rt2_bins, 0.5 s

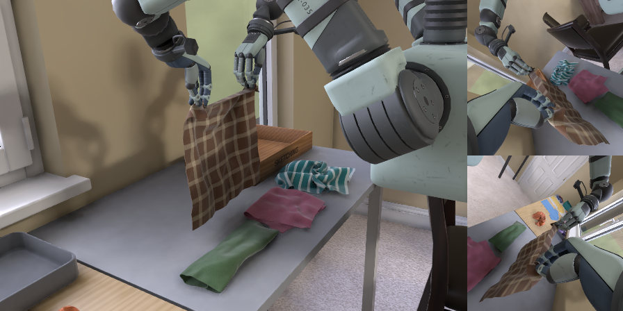R 472 -91 1043, 1 5 -100, 3 100 5, 0, tips 12 37 102, 17 48 105, 3 46 105, -10 41 102. L 468 112 1040, -1 -5 -100, -2 100 -5, 0, tips 12 -39 102, 18 -47 105, 3 -46 105, -10 -42 103. Base. Camera -79 778 1223, 54 -77 -33, -82 -56 -4

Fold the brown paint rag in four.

0 132 129 119 128 128 128 255 128 128 128 128 128 128 128 128 128 128 128 128 132 128 119 128 128 128 255 128 128 128 128 128 128 128 128 128 128 128 128 128 128 128
